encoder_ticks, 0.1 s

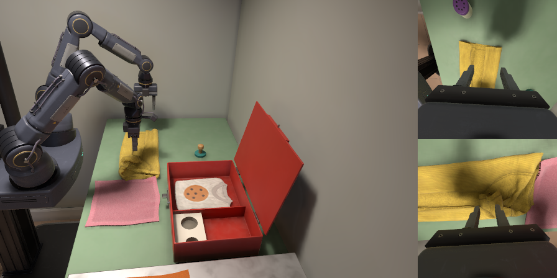R joints -30 50 11 96 -31 52 61, 407 61 86, 0 0 -100, -1 -100 0, 34. L joints -25 28 -43 98 -1 56 77, 455 303 162, 0 0 -100, 100 0 0, 60. Torso joints 486. Base. Camera 493 -1103 815, 18 84 -51, 98 -16 7
1708,2622,2169,3138,1691,2636,2746,34,1763,2362,1555,3166,2036,2683,2920,60,486,0,0,2048

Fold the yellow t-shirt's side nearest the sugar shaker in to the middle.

1711,2628,2166,3143,1686,2624,2744,34,1763,2362,1555,3166,2036,2683,2920,60,486,0,0,2048
